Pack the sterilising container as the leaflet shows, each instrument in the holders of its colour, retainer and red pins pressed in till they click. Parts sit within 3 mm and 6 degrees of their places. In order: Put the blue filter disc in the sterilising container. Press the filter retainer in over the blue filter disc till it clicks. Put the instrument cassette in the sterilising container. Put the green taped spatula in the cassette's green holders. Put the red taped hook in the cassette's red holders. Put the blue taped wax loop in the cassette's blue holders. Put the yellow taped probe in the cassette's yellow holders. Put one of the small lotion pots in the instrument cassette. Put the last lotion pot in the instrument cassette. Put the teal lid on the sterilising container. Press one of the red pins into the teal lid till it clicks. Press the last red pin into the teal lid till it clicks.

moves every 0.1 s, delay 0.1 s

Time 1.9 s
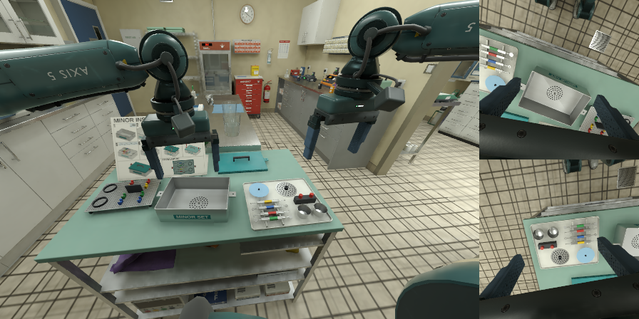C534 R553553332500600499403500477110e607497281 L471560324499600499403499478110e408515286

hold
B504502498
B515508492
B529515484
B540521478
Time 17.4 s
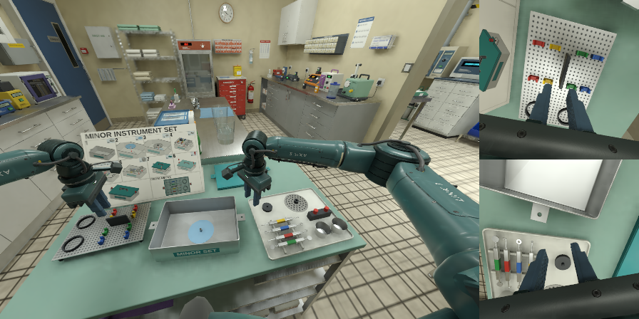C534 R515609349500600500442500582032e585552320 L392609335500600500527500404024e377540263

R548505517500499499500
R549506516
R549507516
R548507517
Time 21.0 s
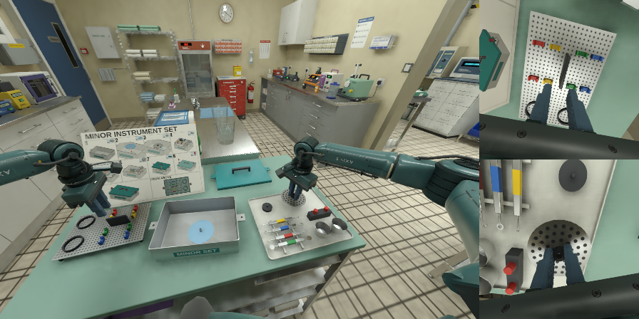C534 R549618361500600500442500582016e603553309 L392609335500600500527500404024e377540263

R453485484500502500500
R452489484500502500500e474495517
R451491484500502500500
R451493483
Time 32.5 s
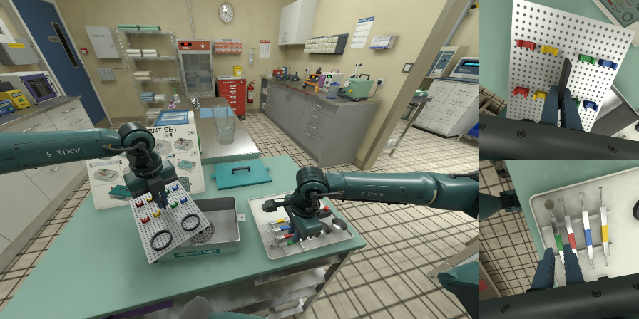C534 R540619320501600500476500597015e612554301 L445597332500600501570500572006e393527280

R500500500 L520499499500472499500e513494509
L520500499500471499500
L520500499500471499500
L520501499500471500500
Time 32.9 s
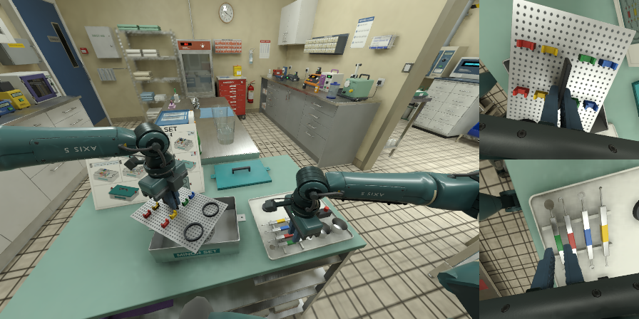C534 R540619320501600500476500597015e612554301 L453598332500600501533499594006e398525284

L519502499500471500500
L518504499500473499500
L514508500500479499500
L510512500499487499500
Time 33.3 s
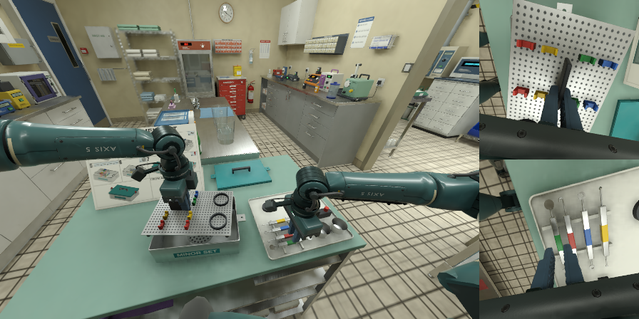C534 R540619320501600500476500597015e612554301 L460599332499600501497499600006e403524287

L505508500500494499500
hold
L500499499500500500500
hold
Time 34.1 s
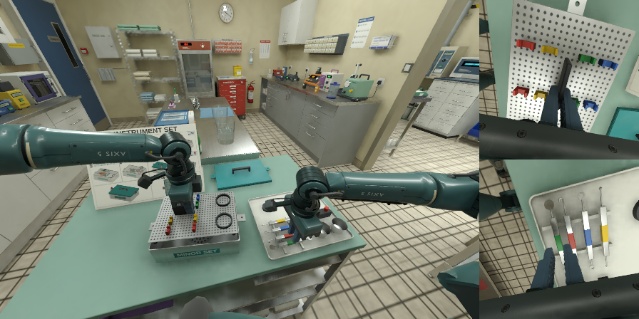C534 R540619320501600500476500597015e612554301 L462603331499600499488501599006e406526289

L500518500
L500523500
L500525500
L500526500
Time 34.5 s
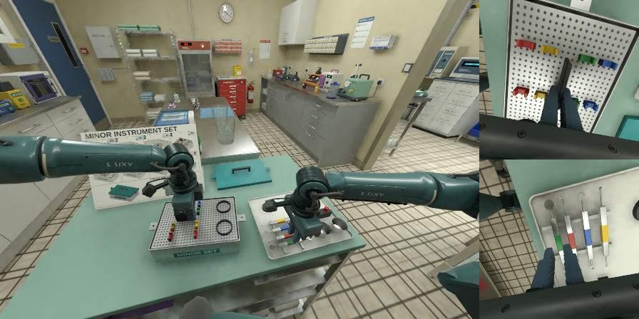C534 R540619320501600500476500597015e612554301 L462612331499600499489501599006e406530290

L500524500
L500519500
L500511500
L500505500
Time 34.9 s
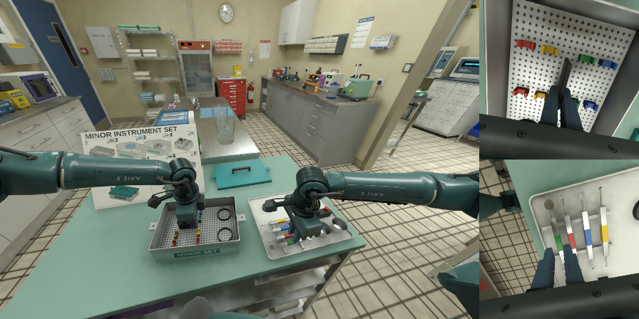C534 R540619320501600500476500597015e612554301 L462622331499600499489501599006e407536292

hold
hold
hold
L500499500
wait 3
L500500500500500500510
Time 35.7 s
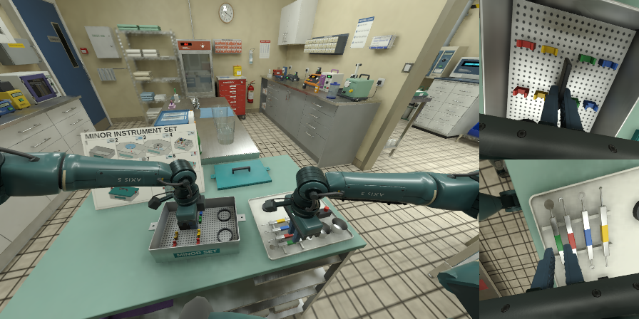C534 R540619320501600500476500597015e612554301 L462622331499600499489501599006e407536292

hold
hold
hold
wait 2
R500509499 L500493500
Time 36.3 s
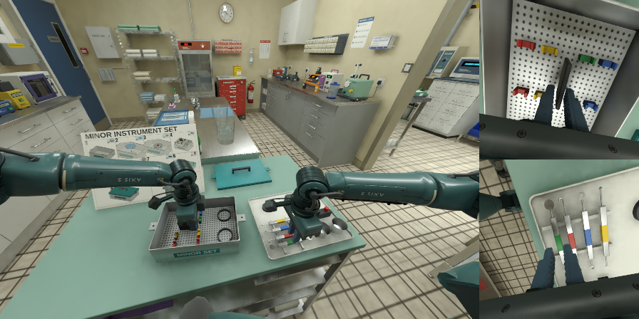C534 R540619321501600500476500597015e612554301 L462622331499600499489501599016e407536292

R500518499500499501500 L500485499
R501520499 L500475499
R501516500500500500500 L498468500
R500509500 L484468502
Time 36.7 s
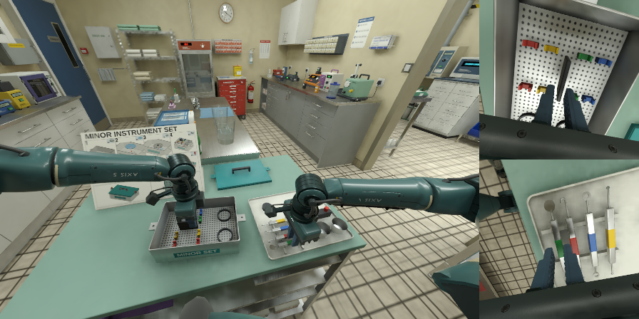C534 R541626320500600500475500597015e612556301 L462614331499600499489501599016e406531290

R499503500500500500485 L468473505
L457482506
L453488507
L452492507
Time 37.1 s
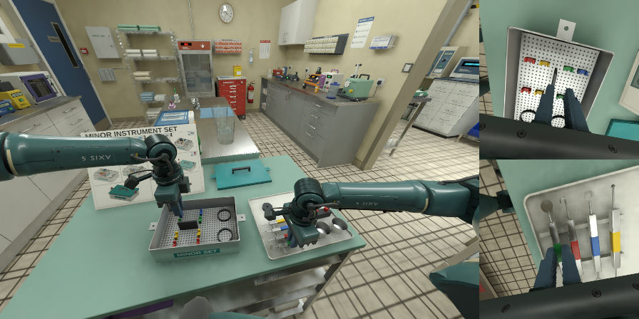C534 R540627320500600500476500597009e612557301 L448604333499600499489501599016e395528282

L452493507
L452495507
L452496507501500500500
L452496507e486499484
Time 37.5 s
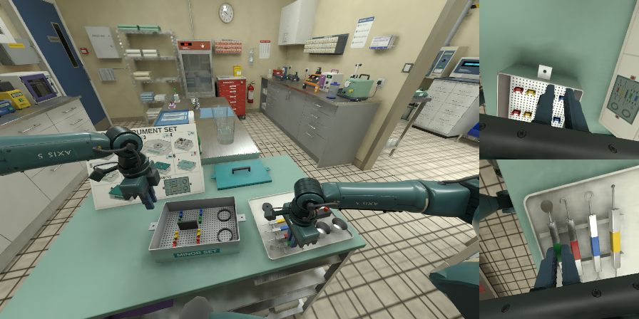C534 R540627320500600500476500597009e612557301 L429601336499600499489501599016e388529276

L452496507
L452497507
L452499507
L453502507
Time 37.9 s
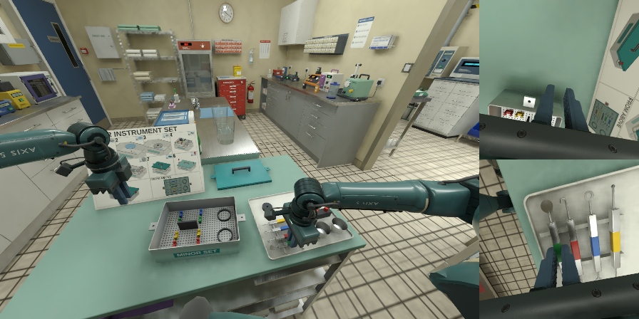C534 R540627320500600500476500597009e612557301 L405599339500600500489500599016e382530269

L456506506
L469511505
L482513503
L493509501
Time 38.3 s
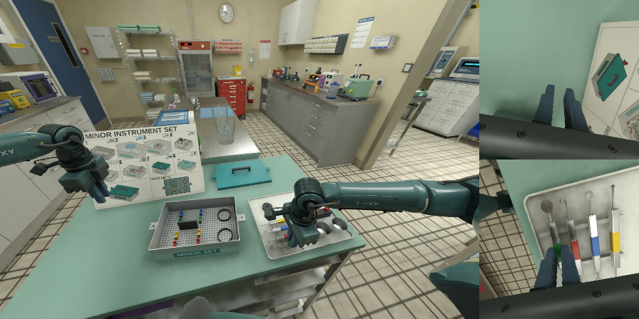C534 R540627320500600500476500597009e612557301 L389603341500600499489501599016e381534269

L498503500
hold
hold
R500493500
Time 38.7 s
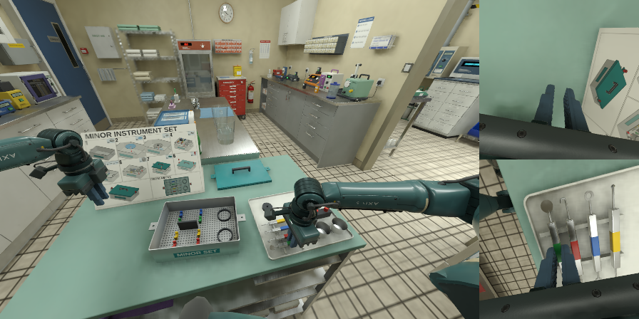C534 R540627320500600500476500597009e612557301 L388604341500600500489500599016e381534269

R499484500
R492473502500501500500
R482465504500502500500
R468467506500502500500
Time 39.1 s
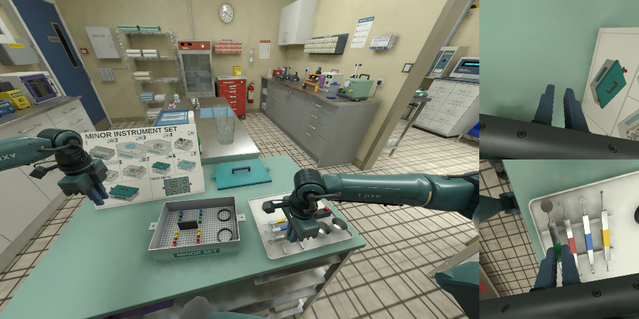C534 R537616321500600500477500597009e610554304 L388604341499600500489500599016e381534269

R458474508500502500500e463494532
R452481510500502500500e457495533
R450486510500502500500e454496530
R449491510500502500500
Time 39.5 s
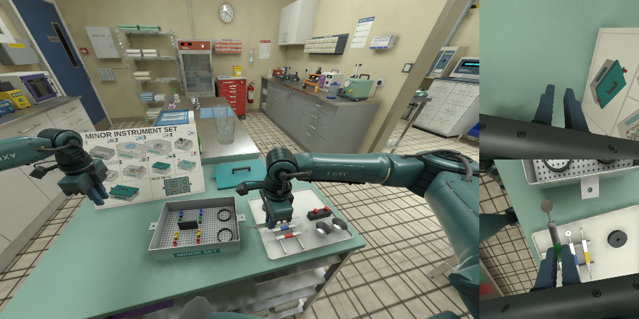C534 R517607325500600500480500598009e591552317 L388604341499600500489500599016e381534269

R449493511500502501500
R449494511500502501500
R449495510500502500500
R448496510501502500500
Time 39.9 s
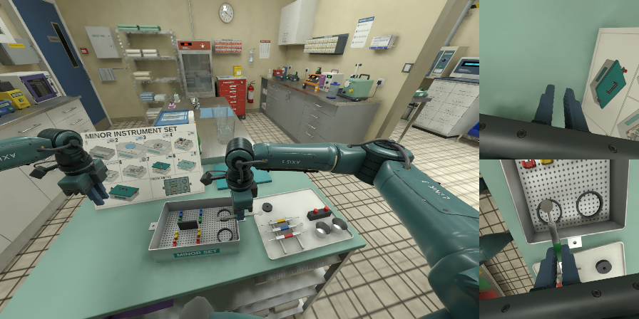C534 R494605329501600499483501599009e569551325 L388604341499600500489500599016e381534269

R449498511501503501500
R449500511
R449502511500502501500
R450507511501502500500
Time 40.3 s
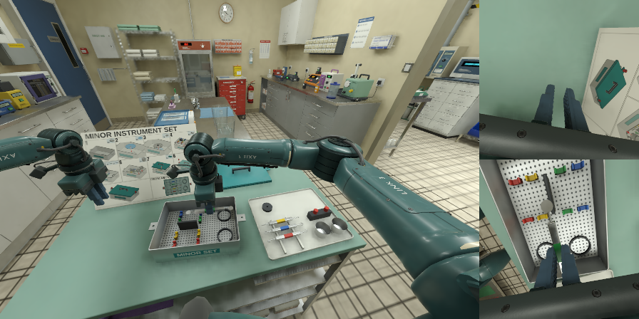C534 R474604333500600499486501599009e552551326 L388604341499600500489500599016e381534269

R454513510501502500500
R468518507
R484520504
R495513503
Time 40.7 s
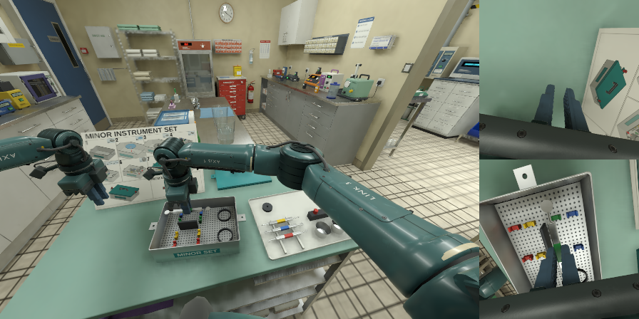C534 R457610336501600499488501599009e532553323 L388604341499600500489500599016e381534269

hold
R500501500
hold
hold
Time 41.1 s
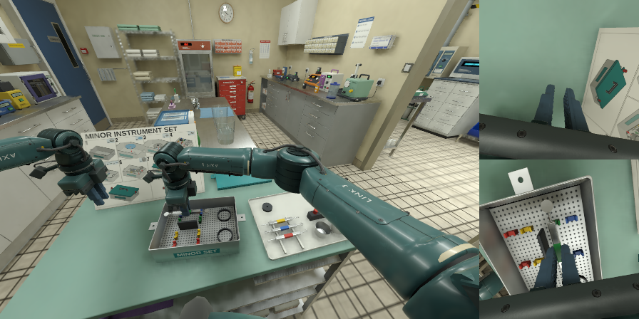C534 R457612337500600500488500599009e530554322 L388604341499600500489500599016e381534269

hold
R502503500
R503506500
R502510501
R500513501
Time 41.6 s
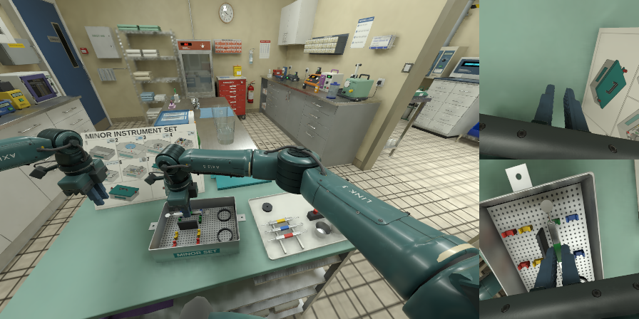C534 R457614337500600500488500599009e531555322 L388604341499600500489500599016e381534269

R500515500
R500515500
R500513500
R500509500
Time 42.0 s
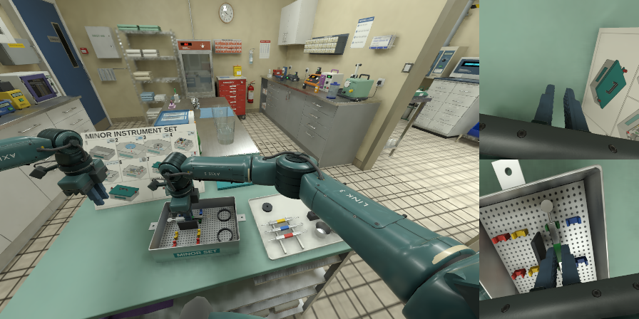C534 R457621337500600500488500599009e531558322 L388604341499600500489500599016e381534269

R500505500
hold
hold
R500501500500499500510
R500501501500500500504
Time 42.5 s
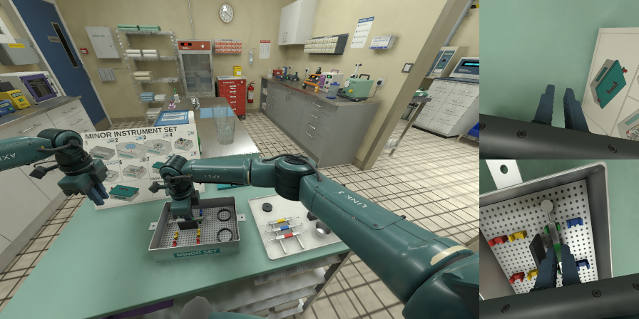C534 R457622337500600500488500599009e530559321 L388604341499600500489500599016e381534269

hold
R500500500500500501500
hold
hold
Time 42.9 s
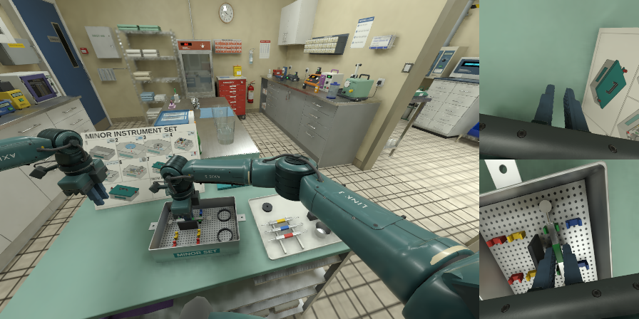C534 R457622337499600500488500599013e531559321 L388604341499600500489500599016e381534269

hold
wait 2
R500493500
R500484500
R499474500
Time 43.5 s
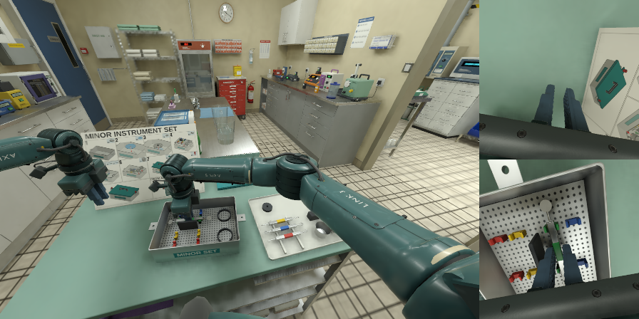C534 R457619337499600500488500599013e531558322 L388604341499600500489500599016e381534269

R503469499
R519473497500499500500
R538480495500498499500
R549489494500498499500
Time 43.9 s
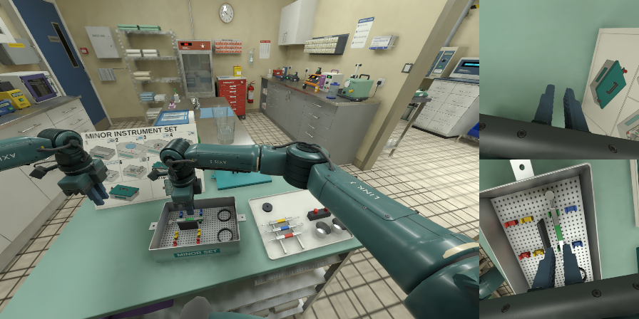C534 R466608336500600500487500599013e540552325 L388604341500600500489500599016e381534269

R552496493500498500505
R552501493499498500500
R553503493499497499500
R553504492
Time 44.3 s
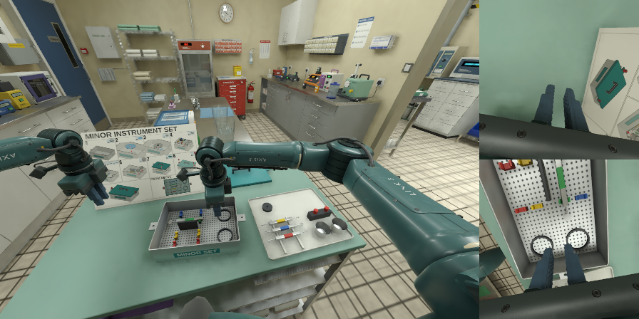C534 R485607333500600500484500599018e558552326 L388604341500600500489500599016e381534269

R553505492500498500500
R553505493500498500500
R553506493499497499500
R553507492
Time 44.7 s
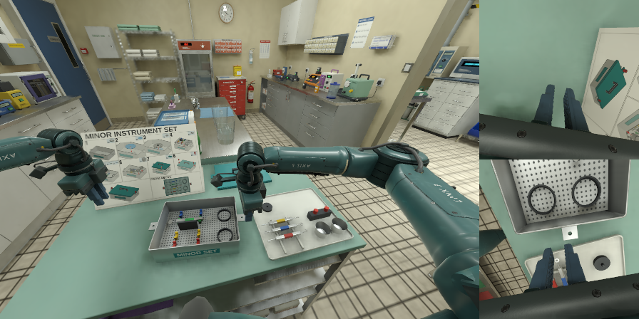C534 R509609330499600501481499598018e581553322 L388604341500600500489500599016e381534269

R552508492500498499500
R551510493500498499500
R548513494500498499500
R536516495500498500500
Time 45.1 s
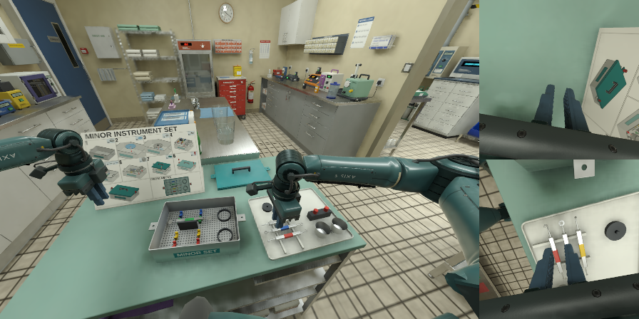C534 R531613327500600501477500597018e602553311 L388604341500600500489500599016e381534269

R521517497
R509511499
hold
hold
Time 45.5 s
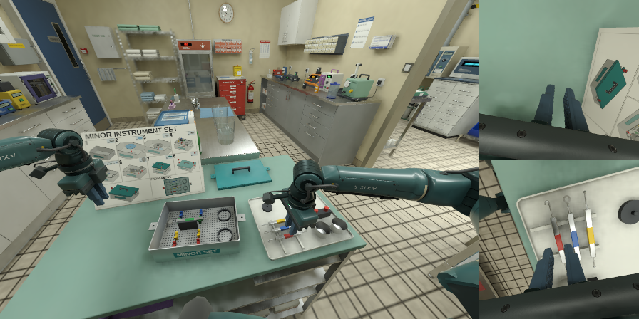C534 R539618326500600501476499597018e611554302 L388604341499600500489500599016e381534269

hold
R500506501499500499500
R500513501499499499500
R500517500
R499516499e499503501
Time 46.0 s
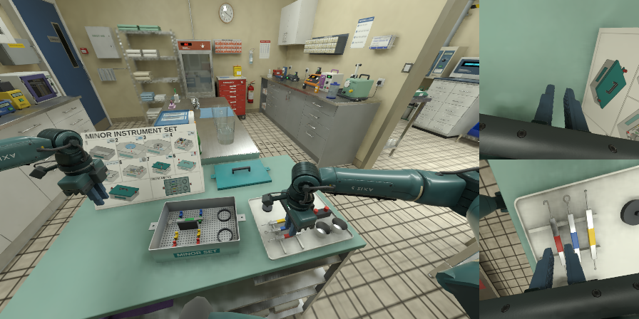C534 R539621326501600500475501597018e610555303 L388604341499600500489500599016e381534269

R500513500e499501501
R500510501
R500506500
hold
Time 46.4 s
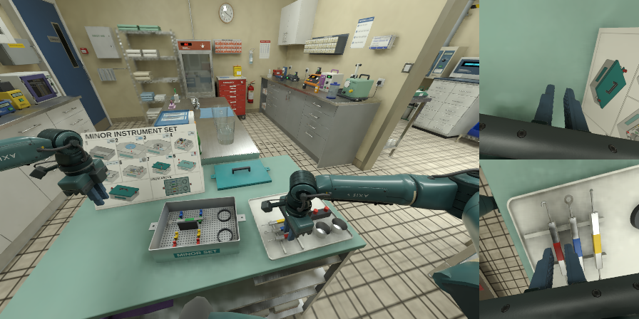C534 R539627326501600500475501597018e609557304 L388604341499600500489500599016e381534269

hold
R500500500500500500482
hold
hold
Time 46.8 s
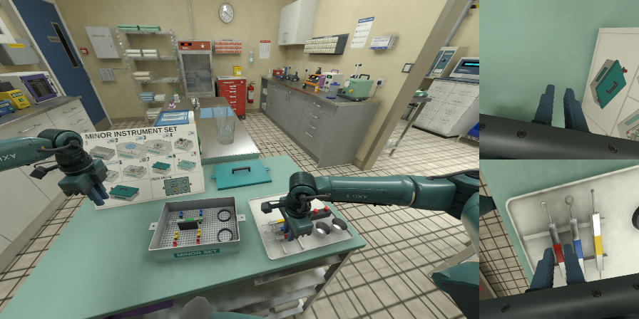C534 R539627326501600500475500597011e609557304 L388604341499600500489500599016e381534269

hold
hold
hold
R500493500
R499484499
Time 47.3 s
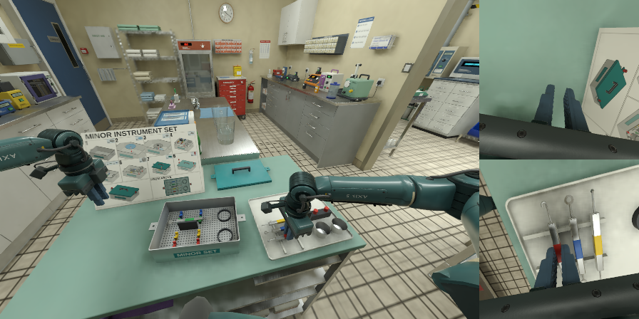C534 R539626326501600500475501597009e609556304 L388604341499600500489500599016e381534269

R492473499500501500500
R483466498
R471467497500502500500
R461474496
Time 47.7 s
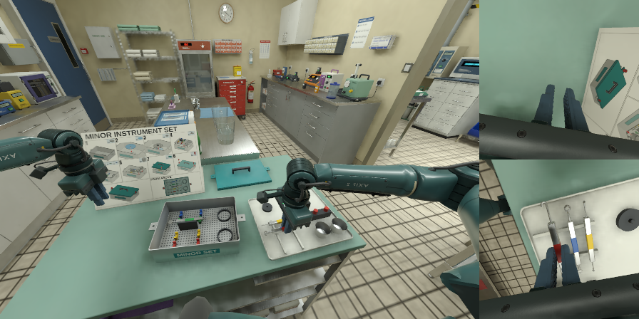C534 R532613325501600500477500597009e605553308 L388604341499600500489500599016e381534269

R454481495500502501500
R452486495500502501500e457494527
R451490494500502500500e454496525
R450493494500502500500e454500521
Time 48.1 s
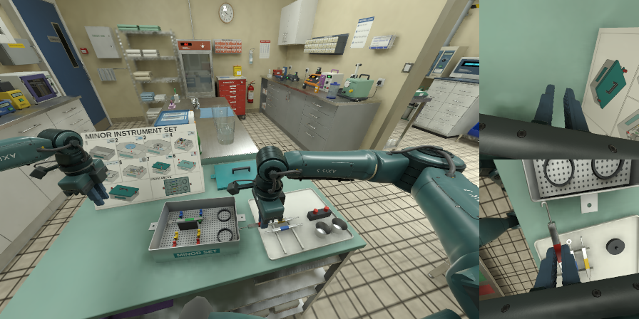C534 R512606323501600500480500598009e586551320 L388604341499600500489500599016e381534269

R450494494500502501500e451499517
R450495495500502501500
R451497495500502501500
R450497494501502501500
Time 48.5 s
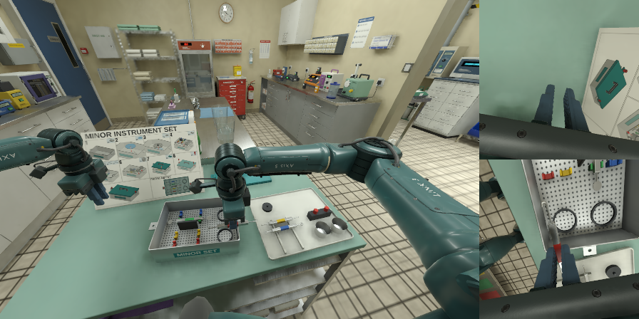C534 R490604320500600499483501598009e565551326 L388604341499600500489500599016e381534269

R450499494501502501500
R451502494500502500500
R453508495500502500500
R457513495501502501500
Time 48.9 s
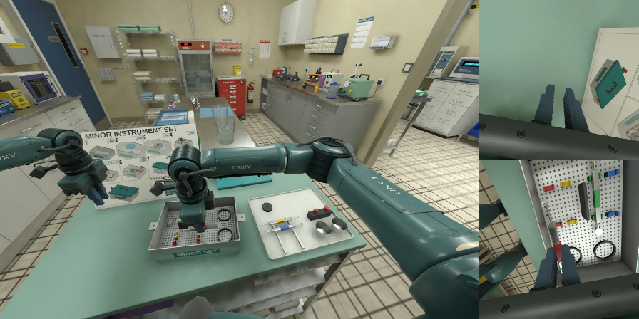C534 R471605318501600499485501599009e548551326 L388604341499600500489500599016e381534269

R470517497
R485519499500501501500
R496513500
hold
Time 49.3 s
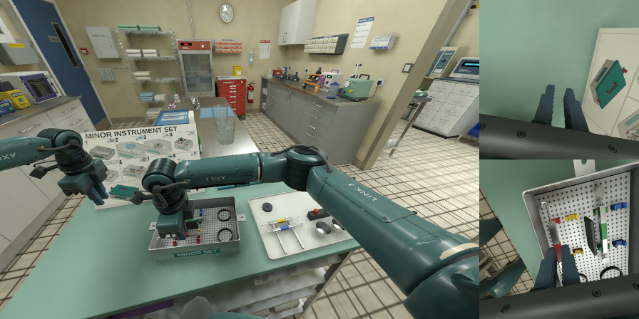C534 R459612317500600500488500599009e535554323 L388604341499600500489500599016e381534269

L500500500
hold
hold
R500502501
R499505501500500499500
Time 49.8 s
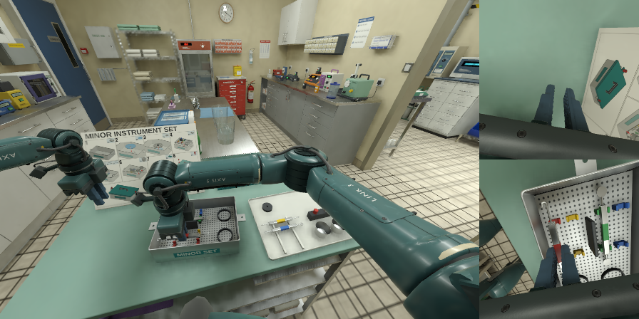C534 R460612317500600500488500599009e535555323 L388604341499600500489500599016e381534269

R499509500
R500513500
R500515501
R501516500
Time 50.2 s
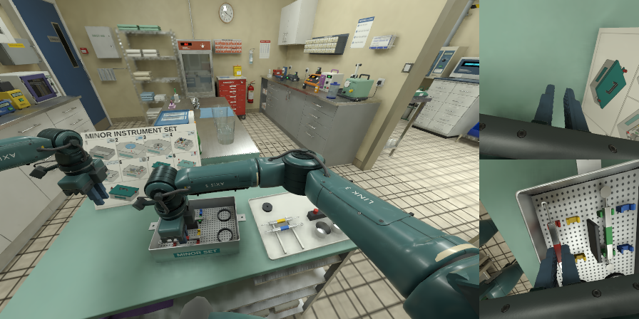C534 R459617317500600500488500599009e534557323 L388604341499600500489500599016e381534269

R500513500
R500509500
R500505500
hold
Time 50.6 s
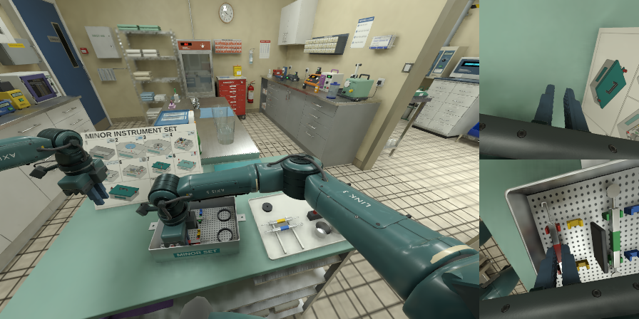C534 R459622317501600500488500599009e534560322 L388604342499600500489500599016e381534269

hold
R500501500500499500510
R500501500500499500504
hold
hold
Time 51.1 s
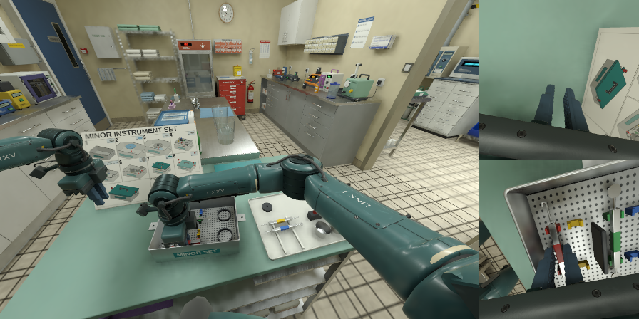C534 R459622317501600500487500599013e534560322 L388604341499600500489500599016e381534269

hold
hold
hold
R500492500
R500484500
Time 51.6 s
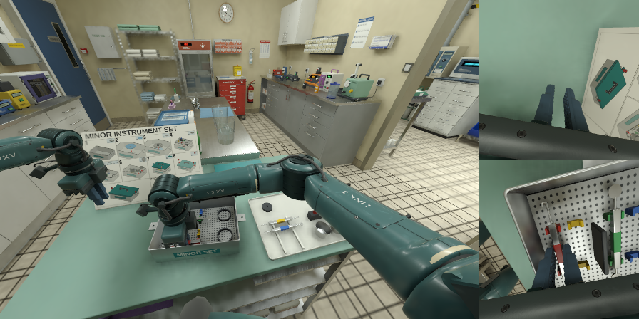C534 R459621317501600500487500599013e534559322 L388604341499600500489500599016e381534269

R500475500
R503469500
R519472503
R536480507500499500500
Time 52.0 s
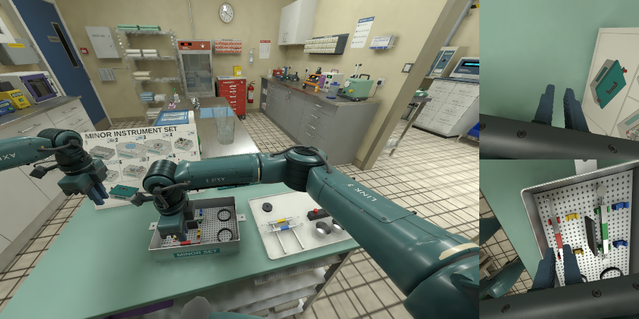C534 R461610317500600500487500599013e535555323 L388604342500600500489500599016e381534269

R547490510500498501500
R550497510500498500505
R550501509500498500500
R550503510500498500500
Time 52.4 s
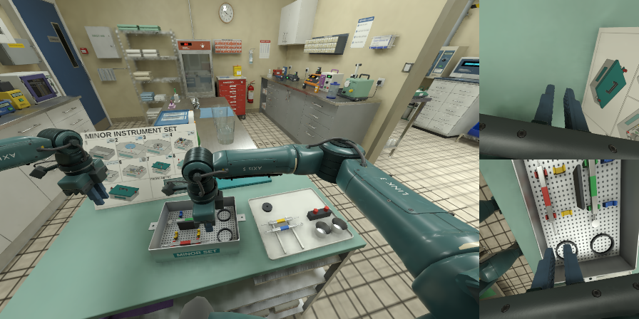C534 R481607321500600501484499599018e554552326 L388604341500600500489500599016e381534269

R550504510499498499500
R551505510499498499500
R551505510500498500500
R550505510500498500500
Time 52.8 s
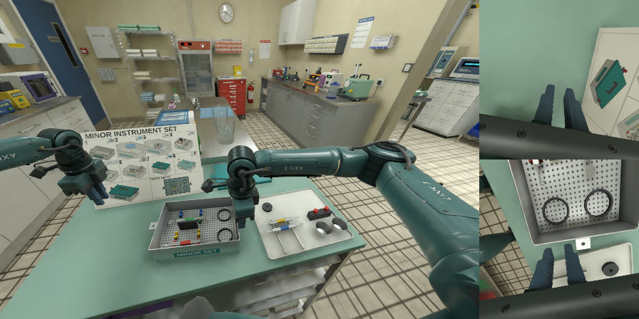C534 R503608325499600500481500598018e576552323 L388604341500600500489500599016e381534269

R550507510500498499500
R550508510500498499500
R549511509500498500500
R545514508500498500500
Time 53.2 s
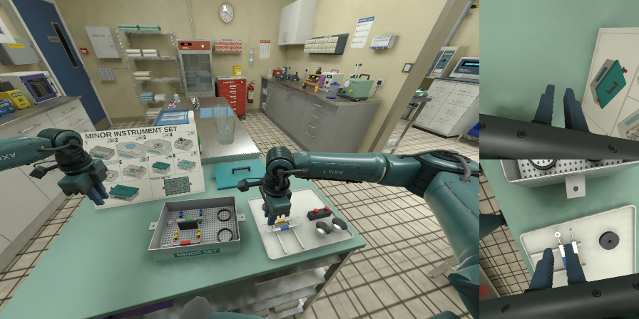C534 R525611330499600500478499598018e597552314 L388604341500600500489500599016e381534269

R533516507
R519516504
R508511502
hold
